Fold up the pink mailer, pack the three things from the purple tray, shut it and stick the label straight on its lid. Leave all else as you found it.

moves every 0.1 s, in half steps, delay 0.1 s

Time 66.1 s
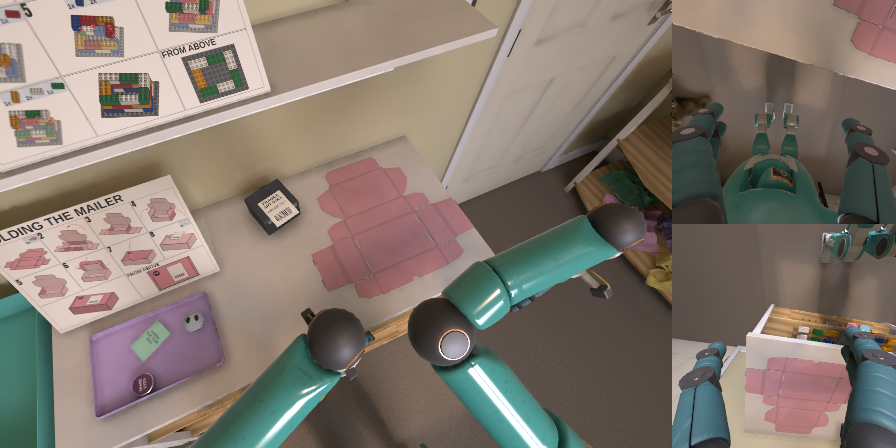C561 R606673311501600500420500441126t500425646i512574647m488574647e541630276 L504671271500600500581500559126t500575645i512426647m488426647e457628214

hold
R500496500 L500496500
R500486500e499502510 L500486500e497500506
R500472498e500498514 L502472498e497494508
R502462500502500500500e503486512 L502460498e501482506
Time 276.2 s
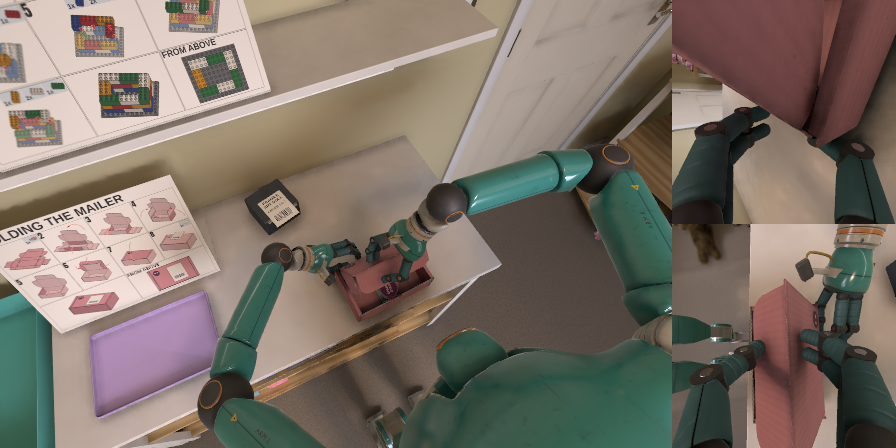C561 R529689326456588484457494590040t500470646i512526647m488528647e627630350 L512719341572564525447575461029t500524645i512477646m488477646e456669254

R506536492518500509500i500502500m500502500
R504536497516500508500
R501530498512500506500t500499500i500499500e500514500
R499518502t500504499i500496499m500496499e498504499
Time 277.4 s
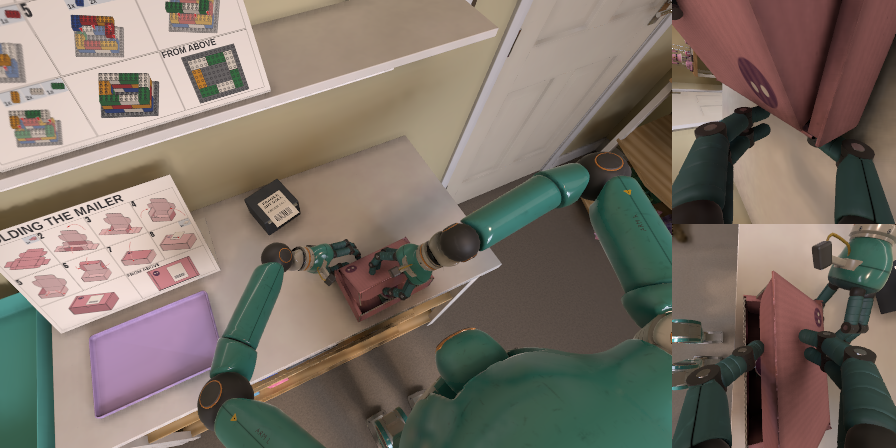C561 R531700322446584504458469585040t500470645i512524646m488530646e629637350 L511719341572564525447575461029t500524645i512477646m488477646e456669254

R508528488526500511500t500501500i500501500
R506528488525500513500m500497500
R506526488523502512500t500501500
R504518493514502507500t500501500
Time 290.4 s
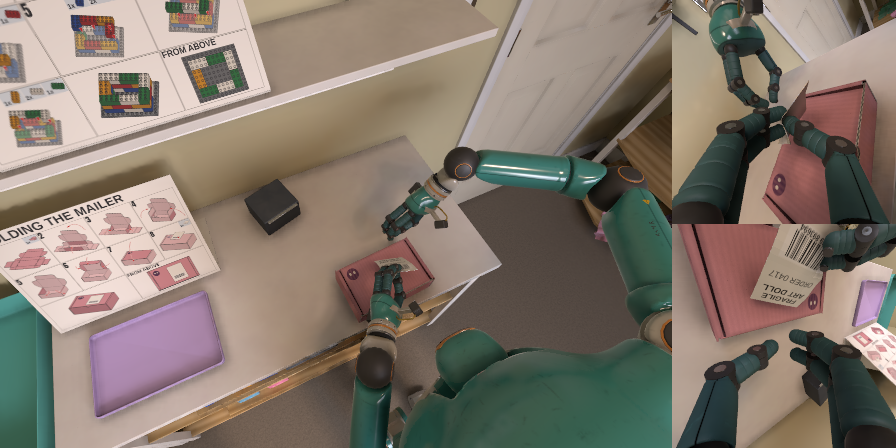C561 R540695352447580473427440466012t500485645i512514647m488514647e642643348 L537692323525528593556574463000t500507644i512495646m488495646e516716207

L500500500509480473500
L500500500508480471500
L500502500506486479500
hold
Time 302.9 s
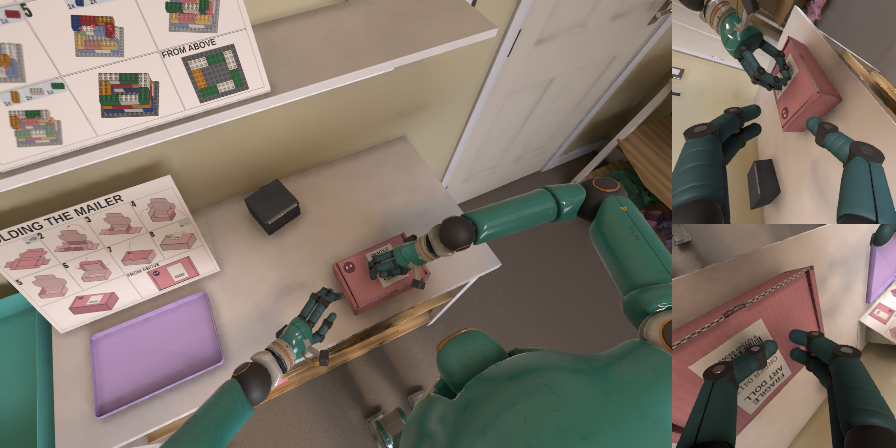C561 R530708331441580494420440495013t500484645i512514647m488514647e637651347 L500692301558542569495587451050t500534645i512467647m488467647e439624206

R484510541t500493502
R490510542
R505508538t500493502
R523508530t500493503
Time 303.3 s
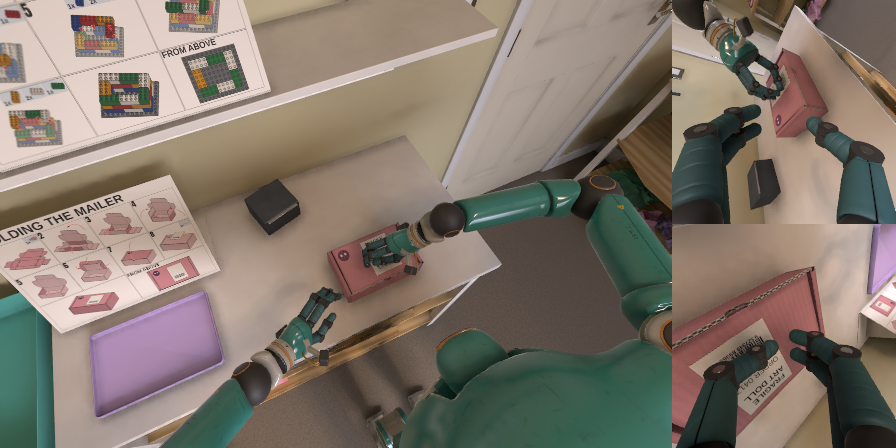C561 R527708339440580494420440496011t500485645i512514647m488514647e635650348 L500692301558542570495587451050t500534645i512467647m488467647e440624206

R535508524
R540508523 L500500500
R542508515
R541510503
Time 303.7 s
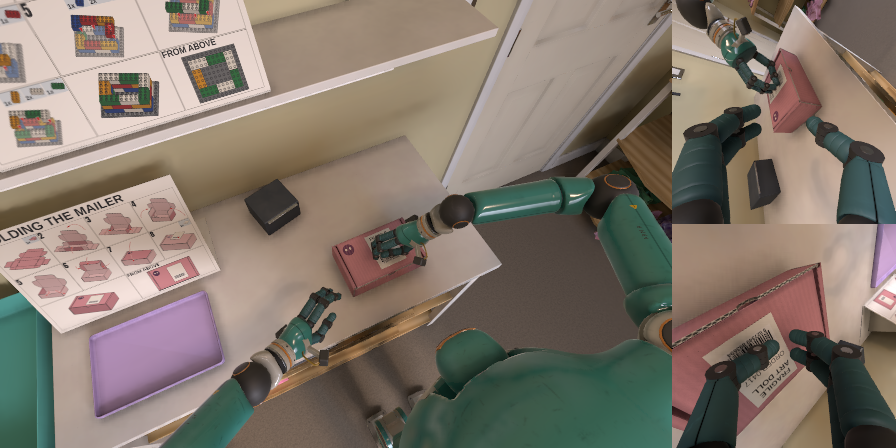C561 R535708344440580495420440495010t500487645i512514647m488514647e643648347 L500692301558542570495587451050t500534645i512467647m488467647e440624206

R533510488
R528508472
R524508463
R521508459t500490503
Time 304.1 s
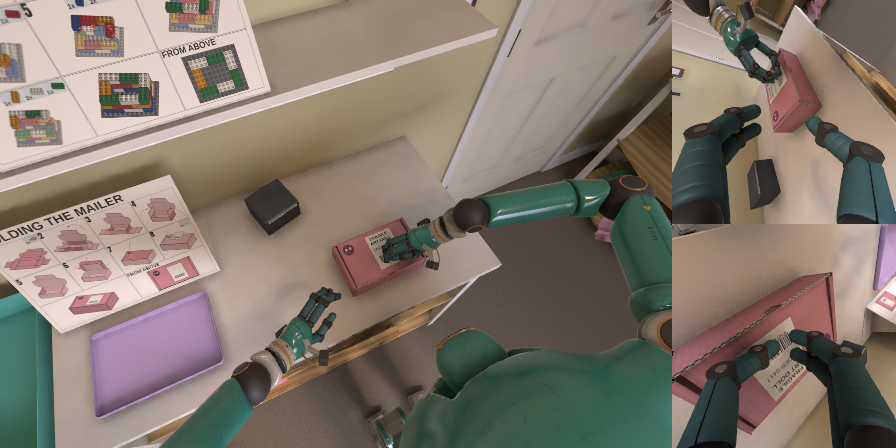C561 R541708340440580495420440495010t500487645i512514647m488514647e648648346 L500692301558542569495587451050t500534645i512467647m488467647e440624206

R521508459
R523508460
R523508460t500491502
R521510459
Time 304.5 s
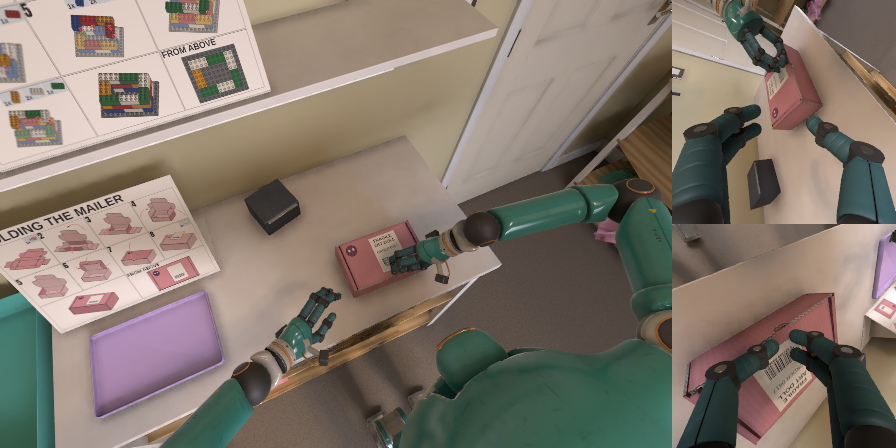C561 R544708332440580495420440495010t500486645i512514647m488514647e652649345 L500692301558542569495587451050t500534645i512467647m488467647e440624206

R515510470
Rt500490503
hold
hold
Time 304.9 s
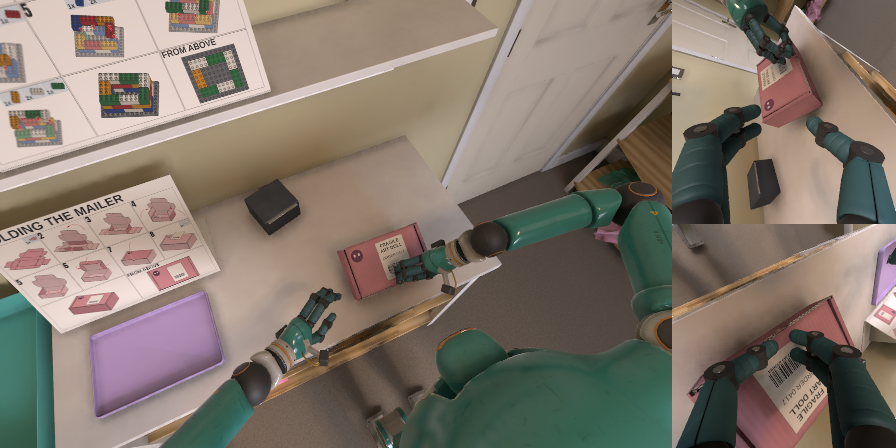C561 R547709327440580495420440495011t500485645i512514647m488514647e653650344 L500692301558542569495587451050t500534645i512467647m488467647e440624206

R501504507
R497502514
R495502518
R495504518
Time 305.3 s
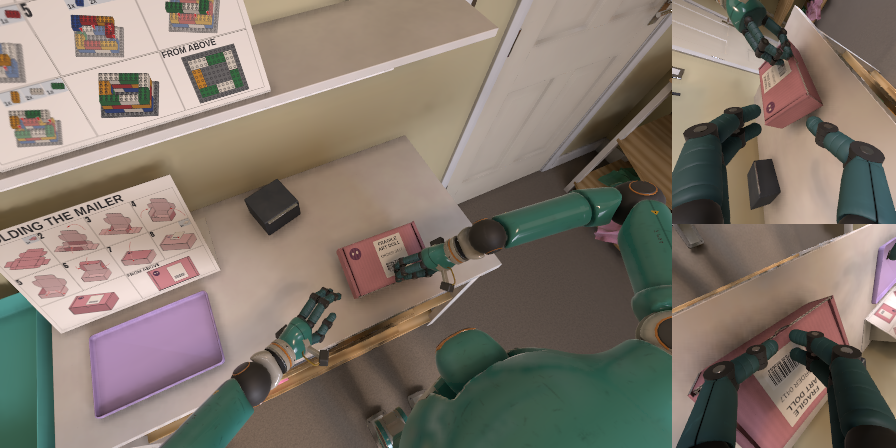C561 R546708329440580495420440495012t500485645i512514647m488514647e653650344 L500692301558542569495587451050t500534645i512467647m488467647e440624206

R496504516
R495506513
R496506512
R499504506t500492503
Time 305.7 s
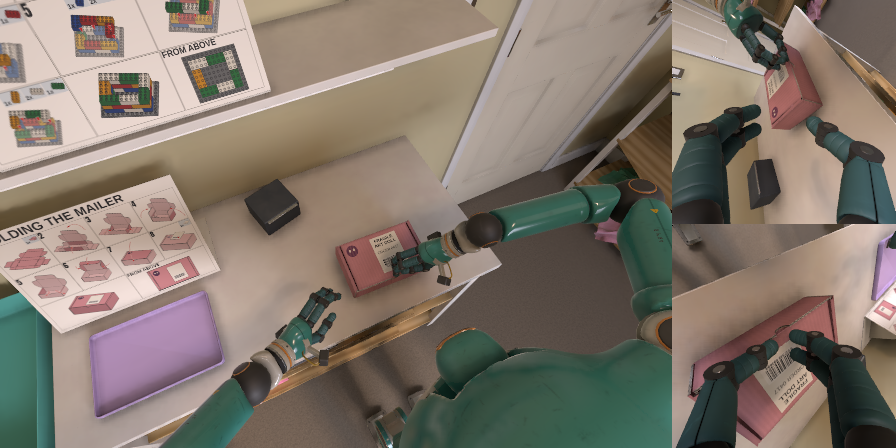C561 R545708332440580495420440496012t500485645i512514647m488514647e652649344 L500692301558542569495587451050t500534645i512467647m488467647e440624206

R501492503
R504476502
R509460505
R516452508t500503499
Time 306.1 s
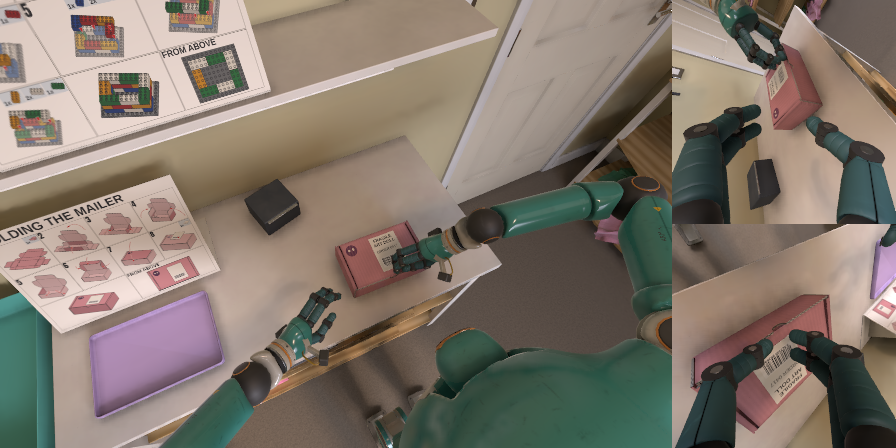C561 R545704333441580495420440496018t500478648i512514647m488514647e652647345 L500692301558542569495587451050t500534645i512467647m488467647e440624206

R523450512t500506498
R525450513t500506498
R518468509t500504499
hold
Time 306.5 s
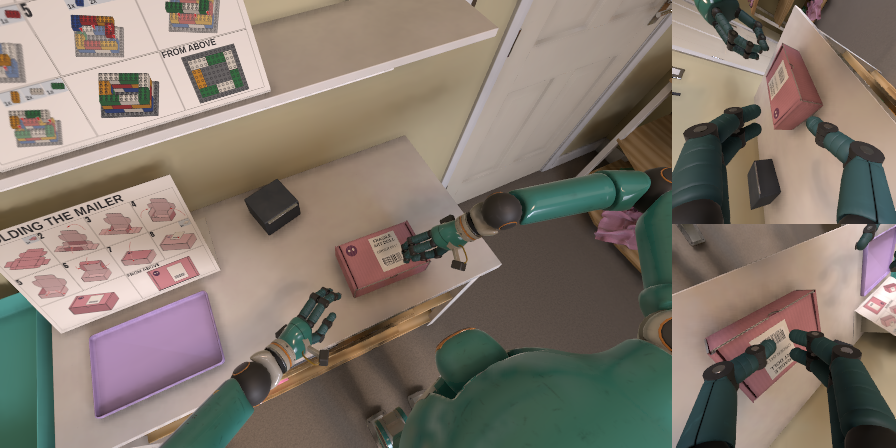C561 R550693336440580495420440496013t500483646i512514647m488514647e658639344 L500692301558542570495587451050t500534645i512467647m488467647e440624206

hold
hold
L499504511496508507500t500496500i500505500m500504500
L497508523494514517500t500495500m500510500
L494510529493516519500t500495500i500506500m500505500
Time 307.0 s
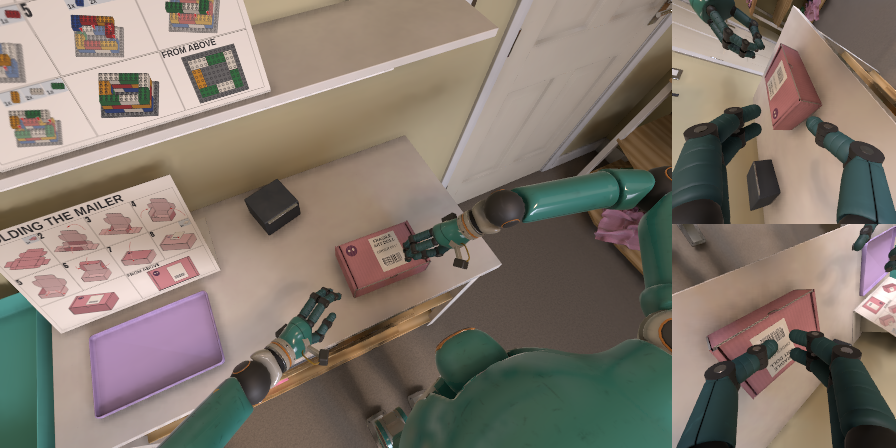C561 R550693336440580495420440496012t500485646i512514647m488514647e658638344 L500693302559544568492586450049t500533645i512468647m488467647e439623208

L495512527493516519500t500495500i500506500m500505500
L495512531490520524500t500495500i500506500m500504500e508460573
L493514539487524529500t500498499i500502499m500502499e515452590
R490506515500502500500 L492516547486528531500t500492498i500507498m500508498e524444607
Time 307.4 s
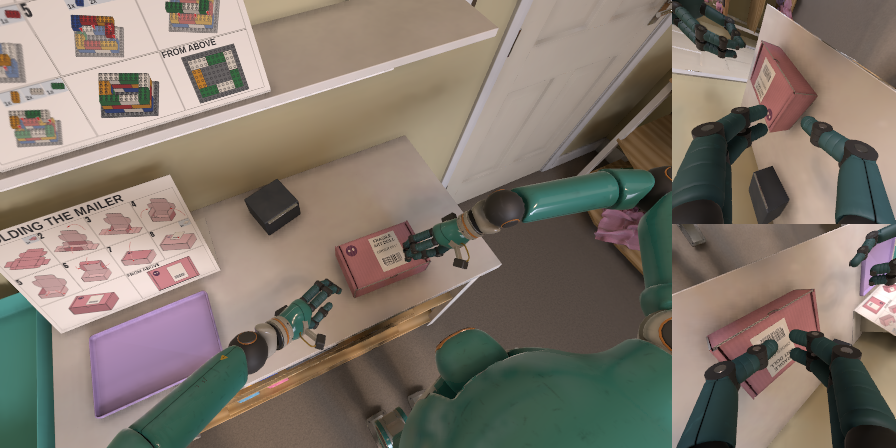C561 R550693336440580495420440496012t500485646i512514647m488514647e658638344 L499695308559557557472581448035t500527645i512475647m488475647e440615222

R471522553500508500500 L492520555485530535500t500499500i500502500m500501500e539440621
R454530582500512500500 L495518558485532539500t500494499i500505499m500504499e556438627
R448534588501512498500 L503518560484534541500t500502501i500498501m500498501e572444628
R457542572501508498500 L515528555482534540500e585458629
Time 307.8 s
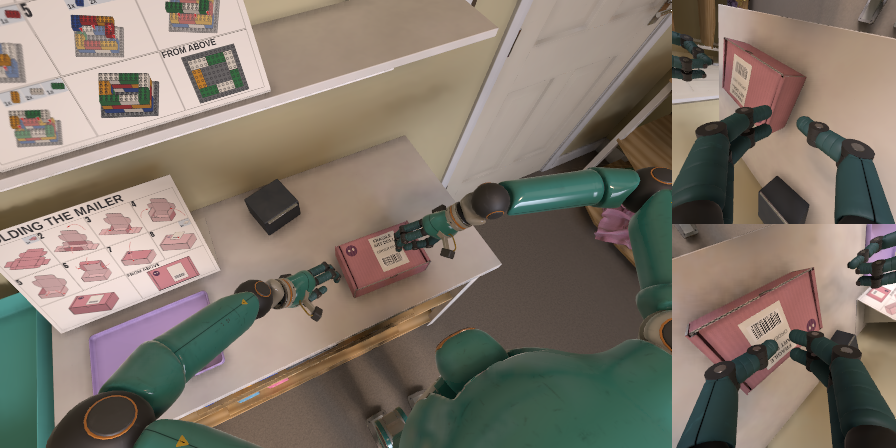C561 R543698348441580498420441501012t500485646i512514647m488514647e649643346 L497700321551579534437561451025t500522644i512480646m488479646e452601254

R469540543502504501500 L529528553485534539500e598468624
R485536517 L536532543487530534500e590488602
R495522504 L526536524491518522500e553510563
L512526513497508510500
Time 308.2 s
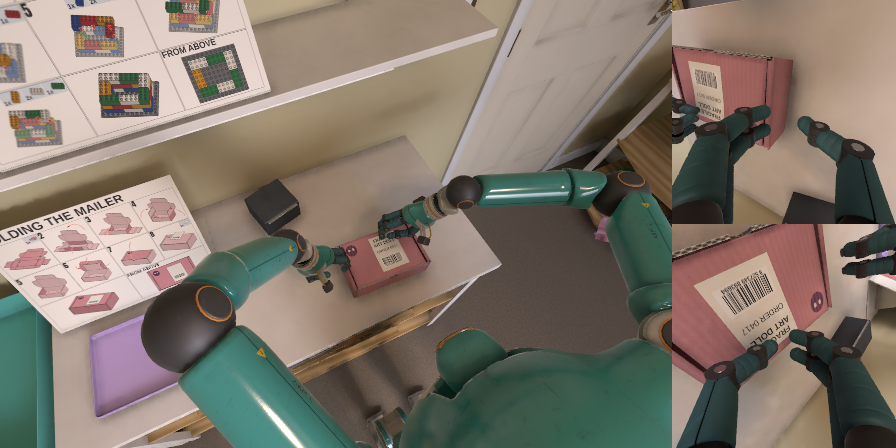C561 R538706356441581500419441503012t500485646i512514647m488514647e645647347 L501707330535593515415538463029t500524645i512477647m488478647e467597272

L504524502
L500514500
L500518500
L500520500
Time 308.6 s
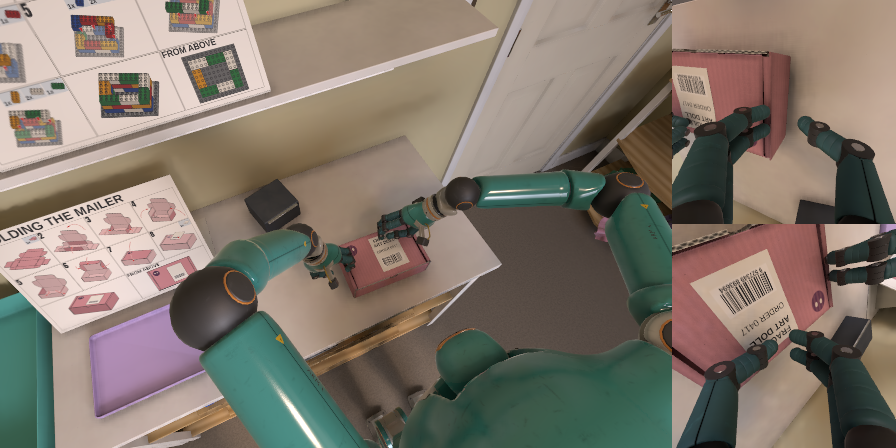C561 R537705356441580501420441502012t500485646i512514647m488514647e644647347 L503710332531594513412534466030t500524645i512476646m488477646e469599276

hold
Li500501501
hold
hold
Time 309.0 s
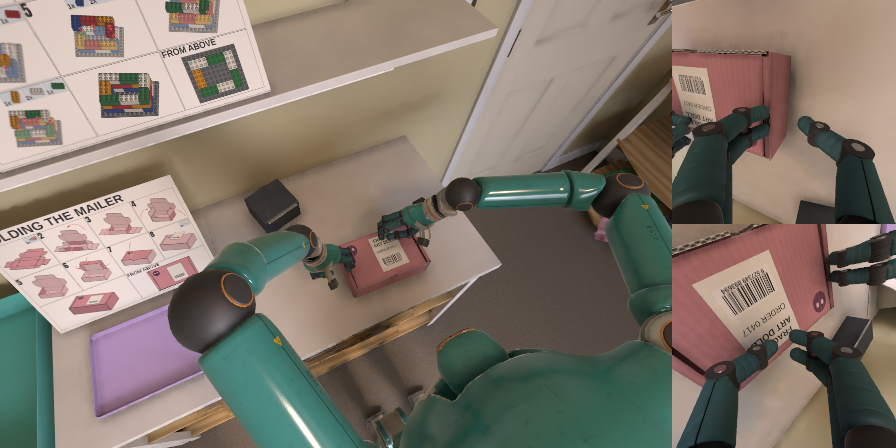C561 R538706356441581500419441503012t500485646i512514647m488514647e644647347 L503710332533594514413535466030t500524645i512476646m488477646e469600276

Lm500501501
Lm500501502
R497498505 Li500502502
R497496505
hold
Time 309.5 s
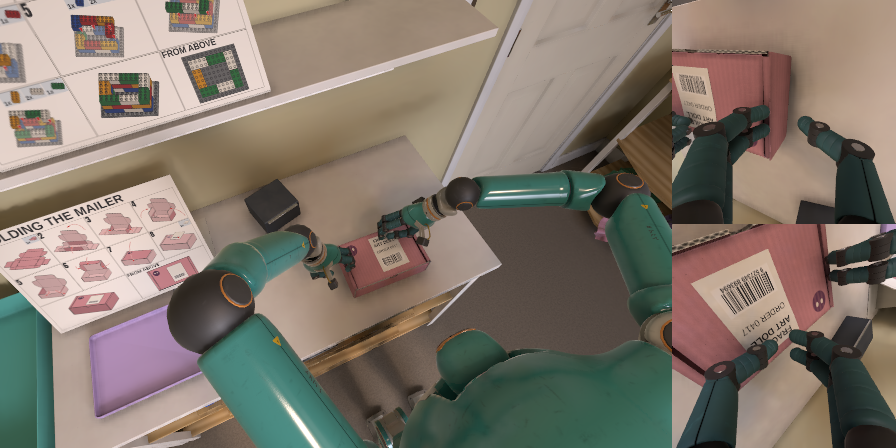C561 R537706357441581501420441503012t500485646i512514647m488514647e644647347 L503710332533593514413535466030t500524645i512476646m488477646e468600276

hold
hold
R498506504
R498516504
R498524504
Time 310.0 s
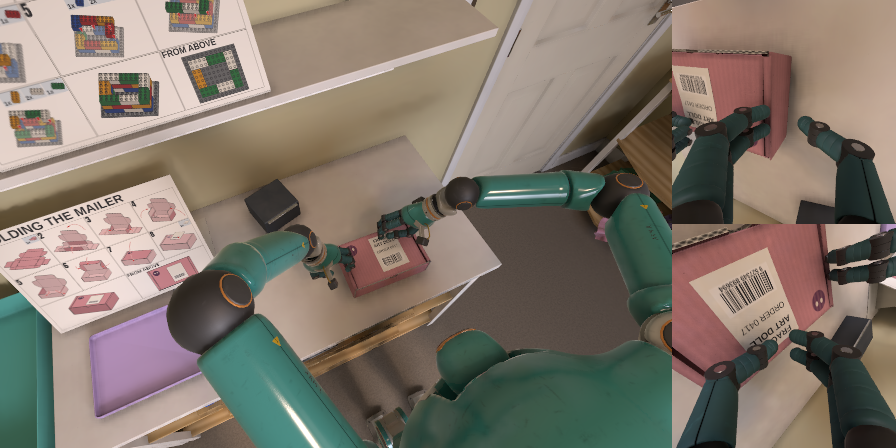C561 R537707357441581501419441502012t500485646i512514647m488514647e644648347 L503710332533593514413536466030t500524645i512477647m488477647e468600276

R498518504 Li500502501
R502514496
R508510479t500495502
R515508463t500493502
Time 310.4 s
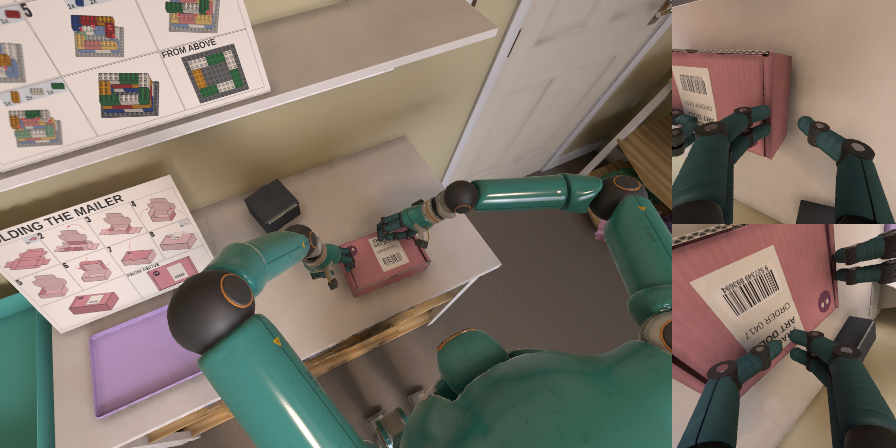C561 R538709356440580501420440502007t500490644i512514647m488514647e644649347 L503710332533593514413535466030t500524645i512477647m488477647e468600276

R517506457t500492503
R517506457t500491503
R517508457t500490503
R507508461t500490503
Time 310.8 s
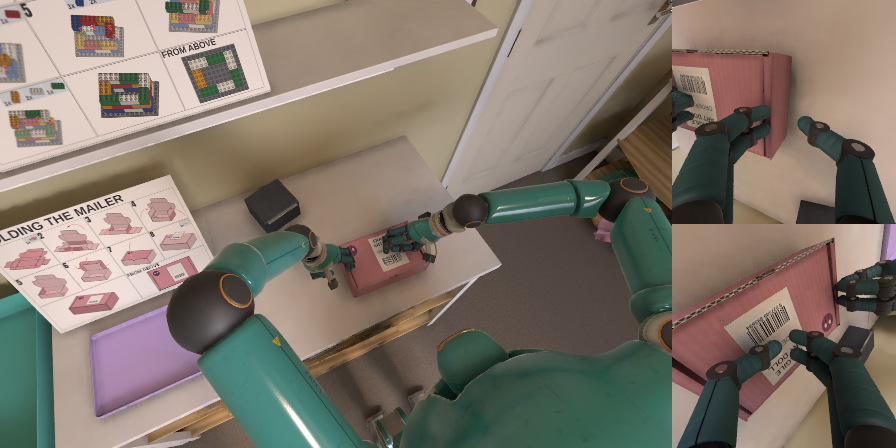C561 R541709345440580501420440502008t500489644i512514647m488514647e649649345 L503710332533593514413536466030t500524645i512477647m488477647e468600276

R483508471t500489504
R465508485
R462510501t500489504 Lm500499502
R467510517t500489504
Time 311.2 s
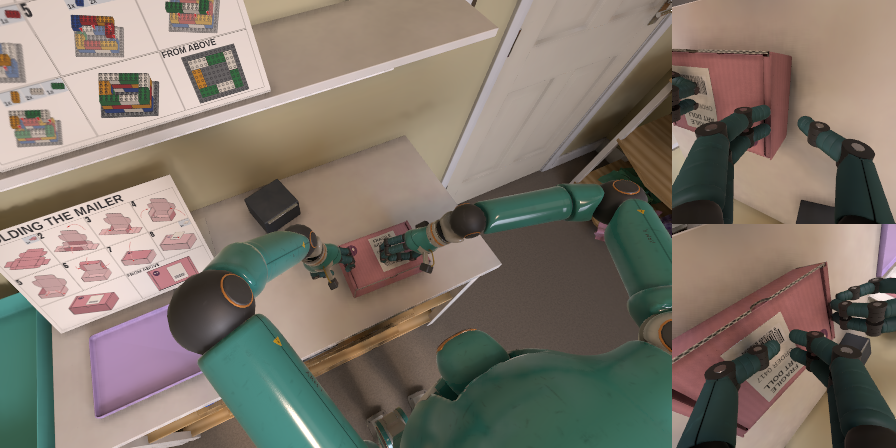C561 R537708341440580501420440502010t500487644i512514647m488514647e646651346 L503710332533594514413535466030t500524645i512477647m488477647e468600276

R474510534
R479510545t500488504
R481510551 Li500502500
R481510551t500487504 Lm500500501
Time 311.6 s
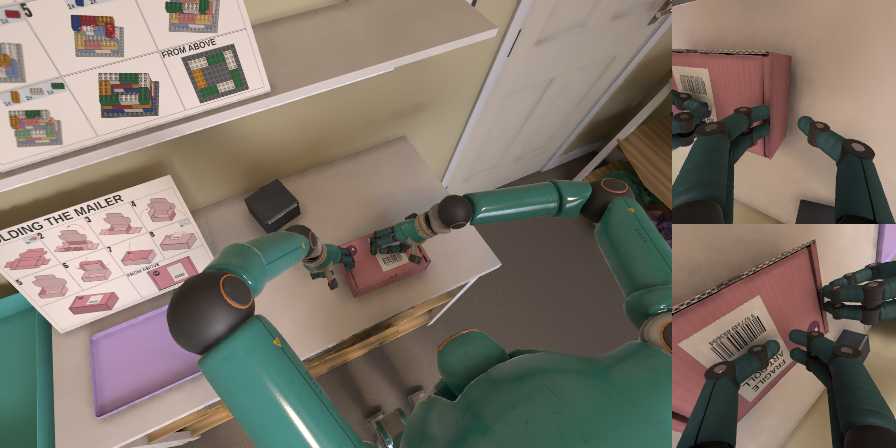C561 R532708348440580500420440502010t500487644i512514647m488514647e640651347 L503710332533593514413535466030t500524645i512477647m488477647e468600276

R482510554
R491512549t500487504
R510510537 Li500507498
R532510530 Li500509498
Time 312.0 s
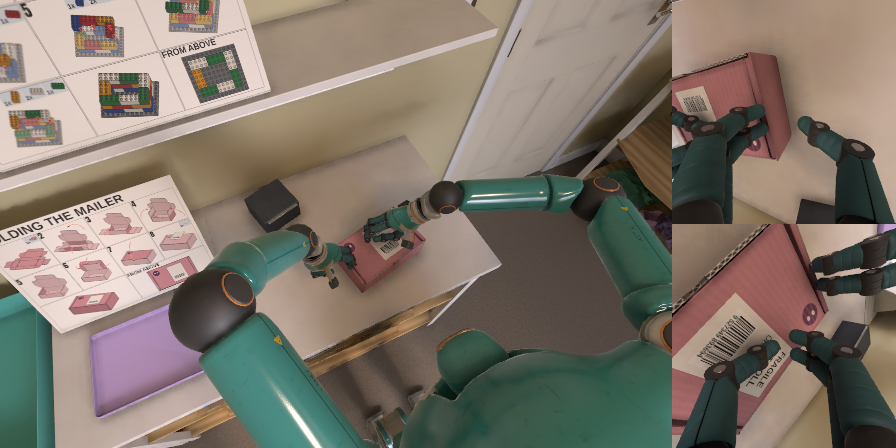C561 R529708356440580499420440502010t500486645i512514647m488514647e637651347 L503710333533593515413536466035t500524645i512471648m488472648e469600276

R544510529t500486505 Li500511498m500506499
R545510527 L500516491i500502499m500514497
R545510525t500485505 Li500498500m500520496
R538512508t500485504 Lm500509498
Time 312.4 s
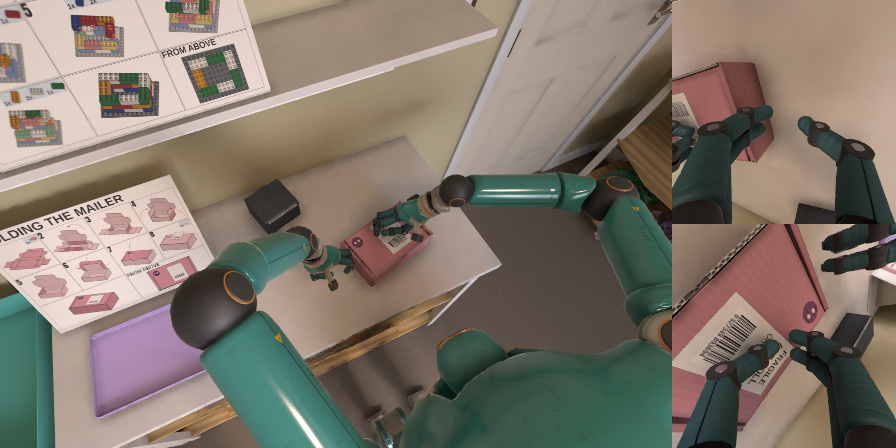C561 R536708361440580501420440502011t500486646i512514647m488514647e642650347 L503713331532594513413534465030t500524645i512480646m488475647e469601276

R531512482 Lm500501500
R527512460t500486503 Lm500497500
R525514450
R525514447t500488502 Lm500498500
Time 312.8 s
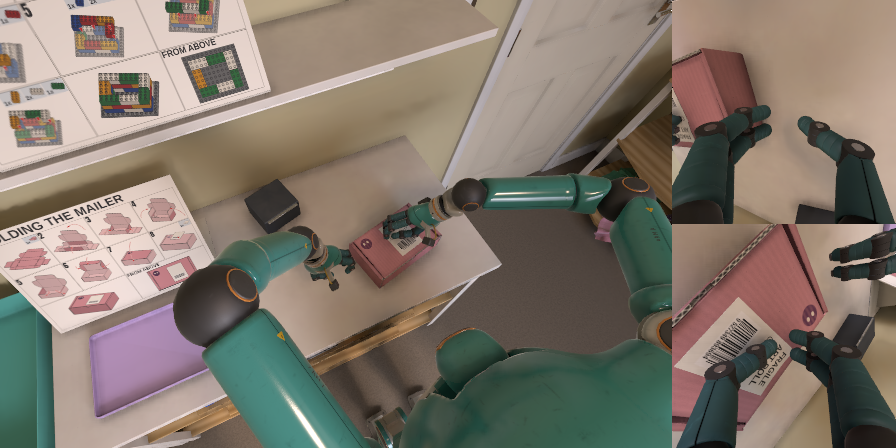C561 R542707356440580501420440502013t500484646i512514647m488514647e648649346 L503712332531594513412534466029t500524645i512477646m488478646e470601277

R524512449
R522512448t500490502
R522512448t500491502
R513510453t500492502
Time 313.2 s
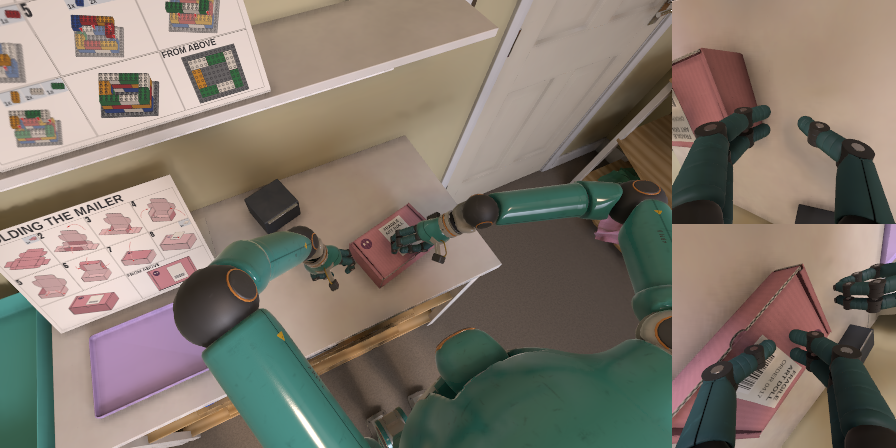C561 R546707345440580501420440502014t500482646i512514647m488514647e653649344 L503712332531594513412534466030t500524645i512477646m488477646e470601277

R487510464t500493502
R462510474t500495502
R453510478t500496502
R453510478t500497502
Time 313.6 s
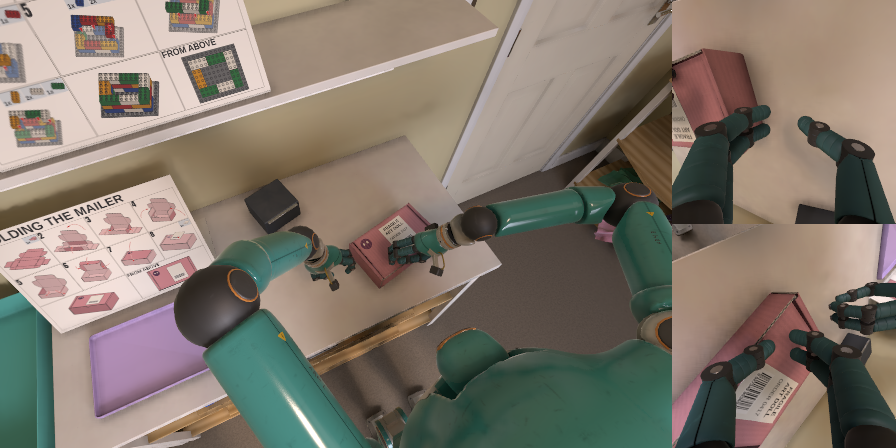C561 R542708339441580501420441502015t500482646i512514647m488514647e651652344 L503712332531594513412534466030t500524645i512477646m488477646e470601277

R451510477
R456510489t500496502
R467508517t500496502
R476510539
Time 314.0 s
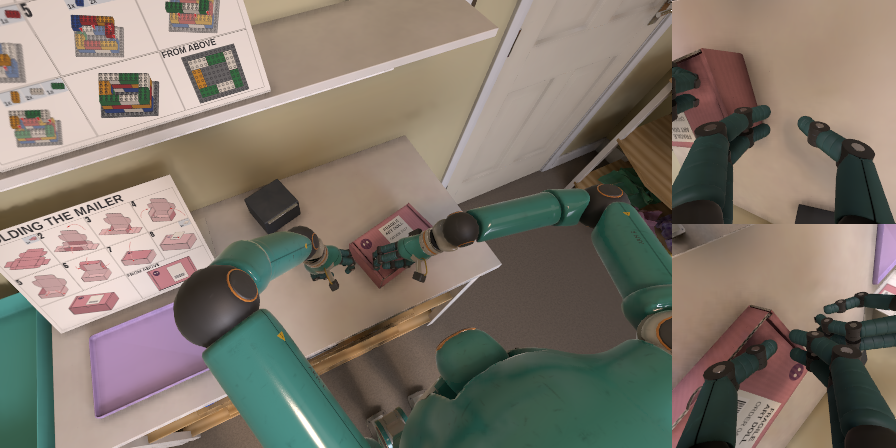C561 R532708337441581500419441502012t500485646i512514647m488514647e639655346 L503712331531594513412534465030t500524645i512477646m488477646e470601277

R479510550
R480510553t500495502
R480510553
R480510553t500493502 L499502502
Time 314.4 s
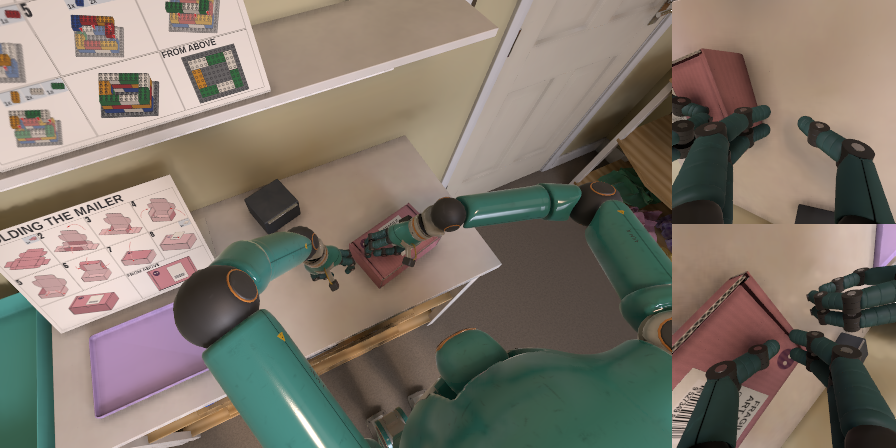C561 R527708347441580500420441502009t500487645i512514647m488514647e635654347 L503712331531594513412534465030t500524645i512477646m488477646e470601277

R480510553
R490510546t500492502
R509510531t500491503
R521510520t500490503
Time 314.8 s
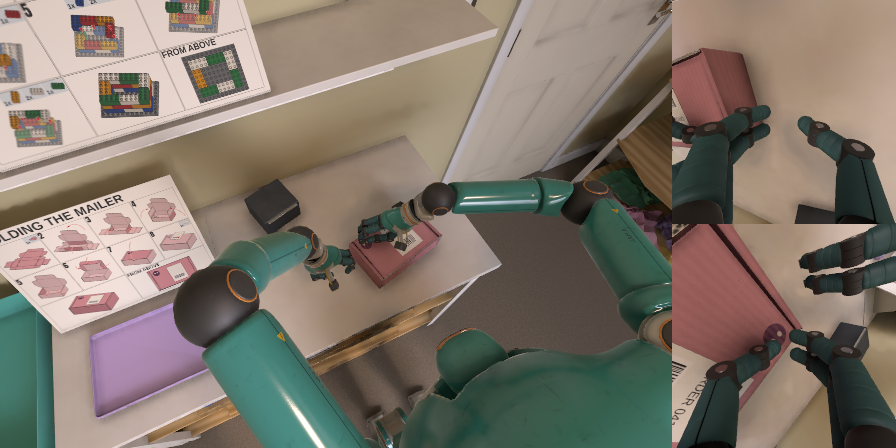C561 R525708355440580500420440502009t500488644i512514647m488514647e633654347 L503713332531594513412534465030t500524645i512477646m488477646e470601277

R517510511
Rt500489503
hold
R505510503499502497500t500488504
R505510503
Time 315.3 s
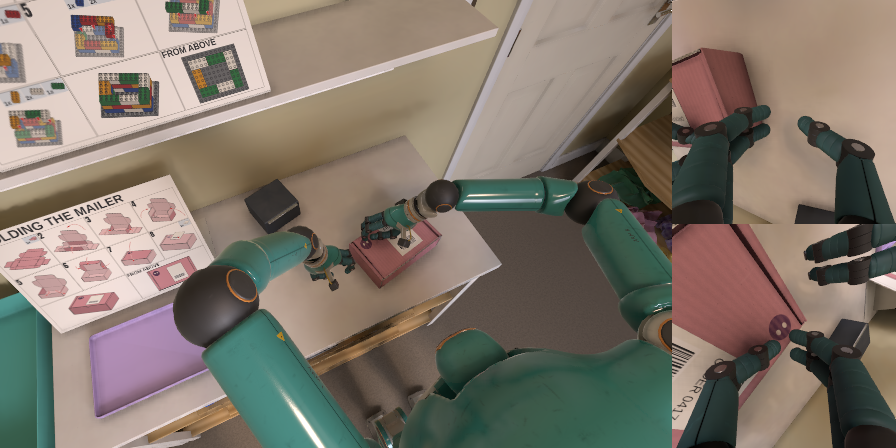C561 R527708357440580501420440502009t500488644i512514647m488514647e635653347 L503713332531594513412534465030t500524645i512477646m488477646e470601277

Rt500488504
R507504504t500487504
R510486507499498497500
R519472516499492497500
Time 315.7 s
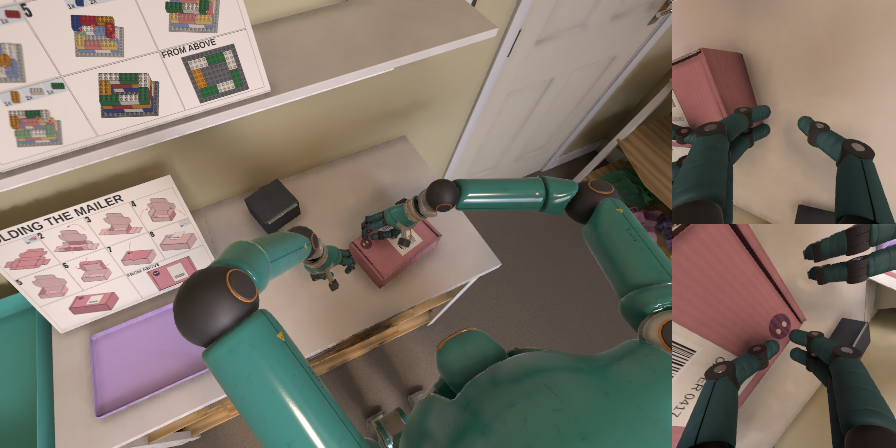C561 R527707357441580500420441502012t500485645i512514647m488514647e635653347 L503713332531594513412534465030t500524645i512477646m488477646e470601277

R540470532498480499500
R558470545500470500500t500505499
R564472551500468500500t500509498
R552476542498472499500
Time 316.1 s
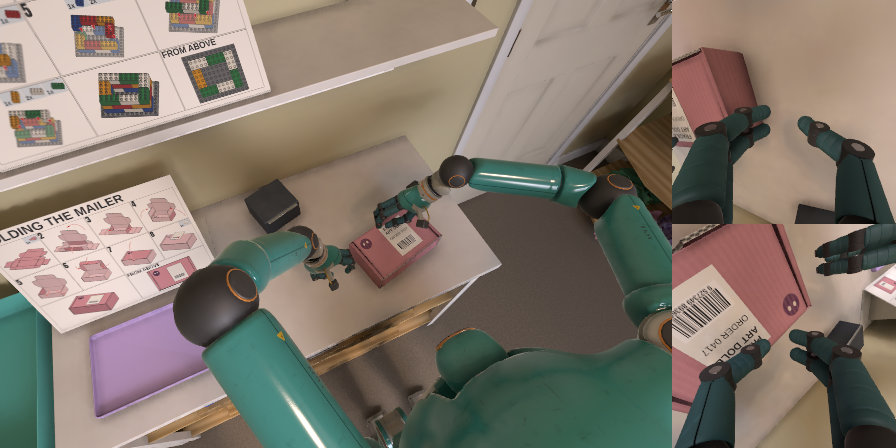C561 R539700366442581489420441487017t500480647i512514647m488514647e642648347 L503712332531594513412534465030t500524645i512477646m488477646e470601277

R527488523498484499500t500505498
hold
R499502497500500500500
hold
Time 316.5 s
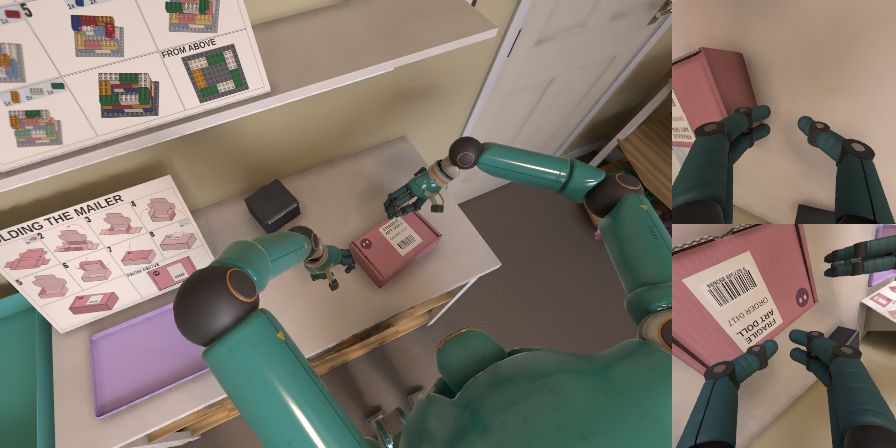C561 R542698369443581484421441482012t500485645i512514647m488514647e643648347 L503713332531594513412534465030t500524645i512477646m488477646e470601277

hold
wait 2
R501504498
hold
hold
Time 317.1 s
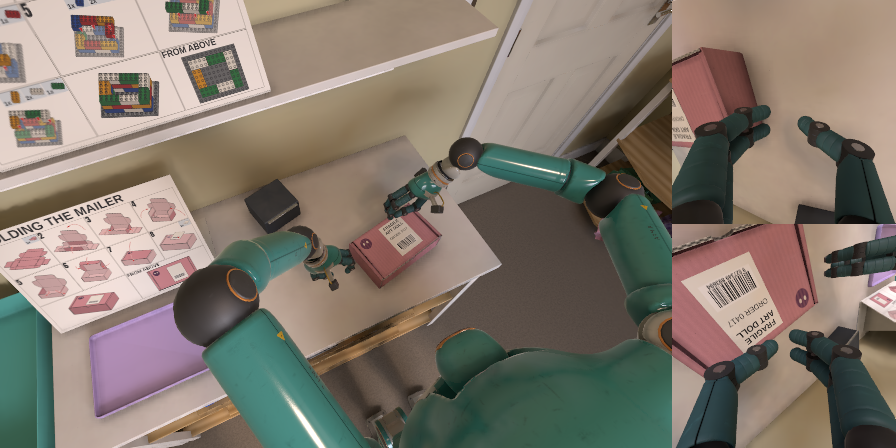C561 R543698368443581484421441482012t500485645i512514647m488514647e643648347 L503713332531594513412534465030t500524645i512477646m488477646e470601277

R500502500501498498500t500499500i500501500m500501500 L499496497t500502500i500498500m500499500
R500504500506490492500t500491500i500509500m500509500 L489466481t500510500i500490500m500490500e485474472
R498506499512482481500t500484500i500516500m500516500 L481436463t500518500i500482500m500482500e467460445
R495504497514478478500 L481436445t500517500i500482500m500482500e458462429
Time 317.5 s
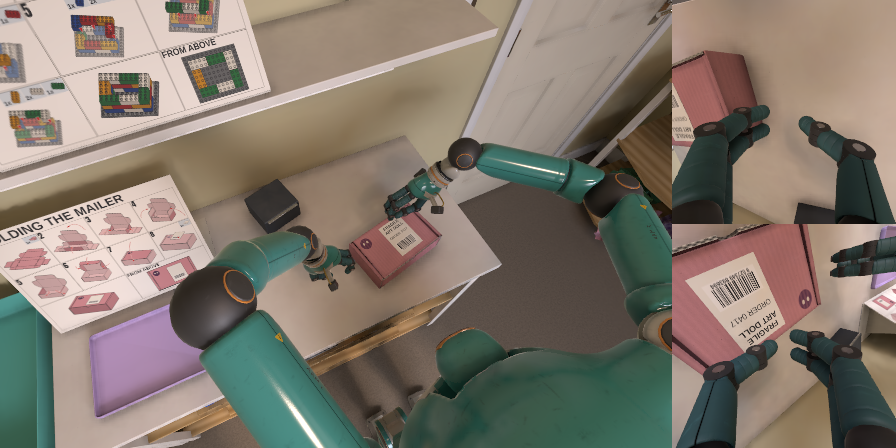C561 R543699368447584484420445476021t500480645i512518647m488518647e640646348 L501707329531594513412534465040t500530645i512472646m488472646e466596271

R495506497514476476500 L484452429e452476422
R496506498514476476500 L489460420e450486414
R498508499514476478500 L493468420e455494416
R499508497514476478500 L499482450e474498449
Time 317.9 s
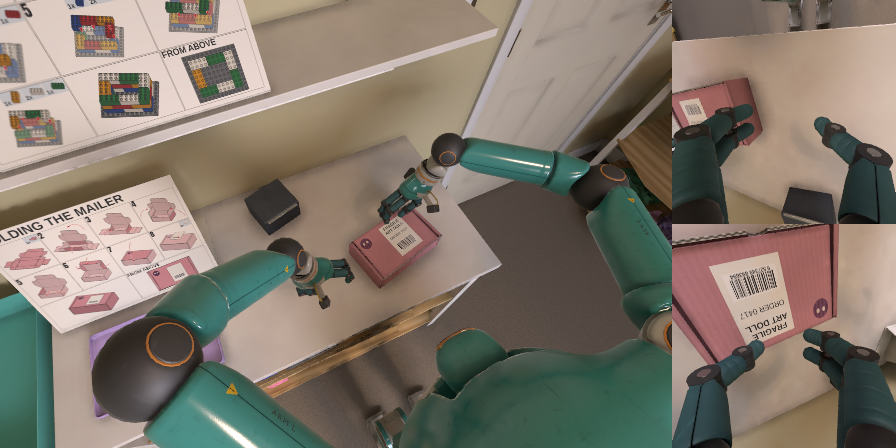C561 R542701368466593485418463456043t500469645i512530647m488530647e630642349 L498696313531594513413534465069t500543645i512458646m488458646e456591252

R497506496516476477500 L499494484497500501500e492500485
R496508498516478477500
R498510499514478478500
R496506498514476478500
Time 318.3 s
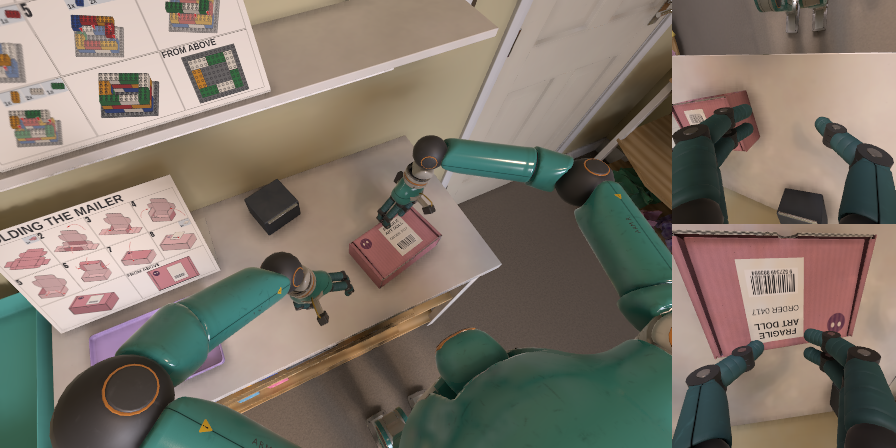C561 R542702367483598490422480441044t500469645i512530647m488530647e623639350 L498695309531594512412533465069t500544645i512457646m488457646e455592250

R497508496514478478500
R497520496511484483500
R500534500507490490500
R500532500
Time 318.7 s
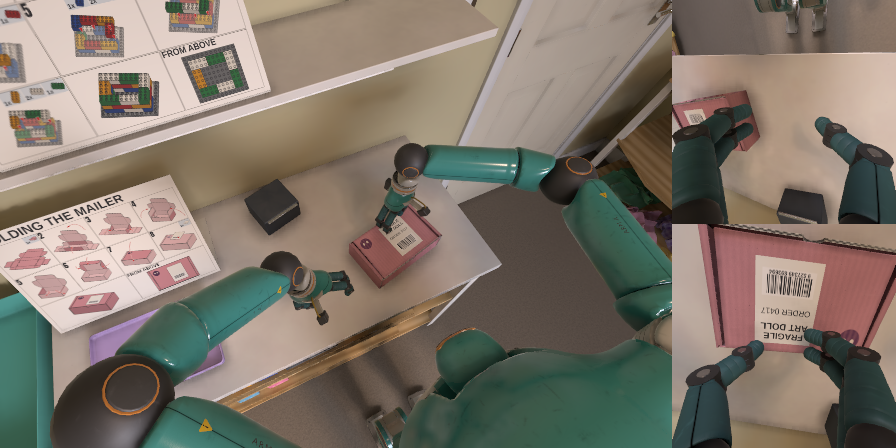C561 R542706367500600498431499427044t500469645i512530647m488530647e613638349 L498695309531594512413533465069t500544645i512457646m488457646e455591250

R500520500
R501516498
R501518498
R500520500
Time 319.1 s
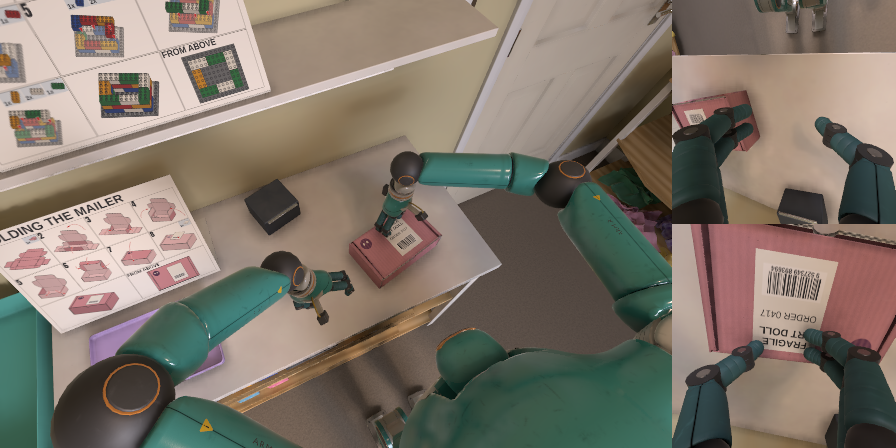C561 R542709367500600500432500427044t500468645i512530647m488530646e613640349 L498695309531594512412533465069t500544645i512457646m488457646e455591250

R500516500
R502504501t500501501i500501500
R504494497498502499500m500501501
R512492486498512499500t500501501m500501501e514486503
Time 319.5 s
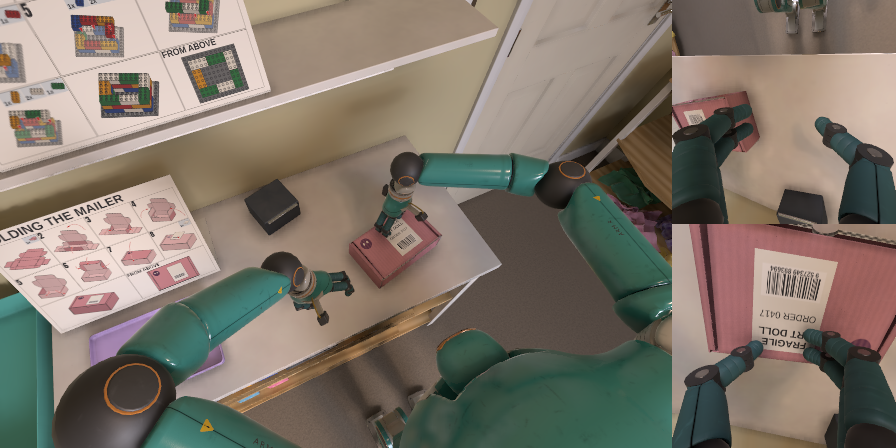C561 R542709367500600500432500427044t500468645i512529647m488529646e613640349 L498695309531594512413534465069t500544645i512457646m488457646e455592251

R522492471500520500500t500501500e527488505
R526496466500524500500e531494505
R525504468500524500500t500500499
R516510481500514500500
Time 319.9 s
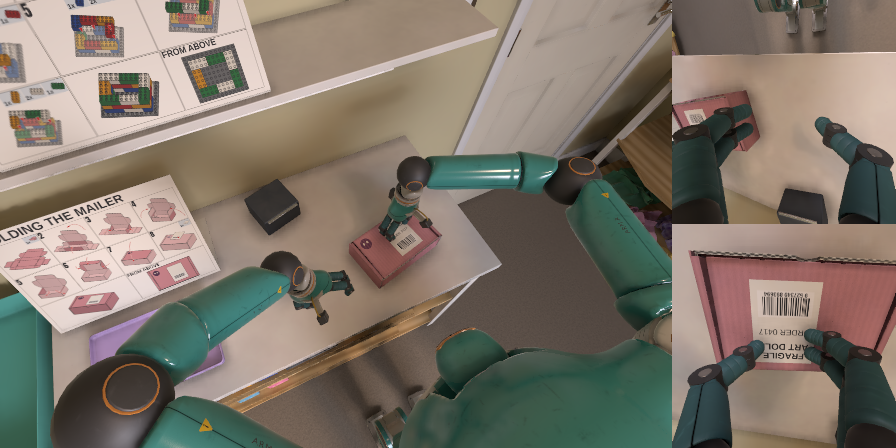C561 R547708361501600500422500438044t500470646i512530647m488531647e619638350 L498695309531594512412533465069t500544645i512457646m488457646e455592250

R505514494
R500516500498502499500
R500520500
R501520503
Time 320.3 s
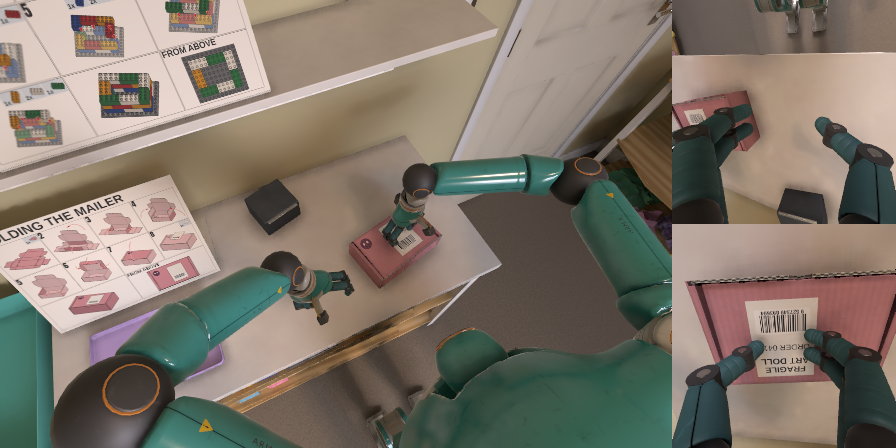C561 R548709359500600499419499441043t500469645i512530646m488529646e620639350 L498695309531594512412533465069t500544645i512457646m488457646e455591250

R501516503t500500501
R503504504
R504490500
R513488488501510498500
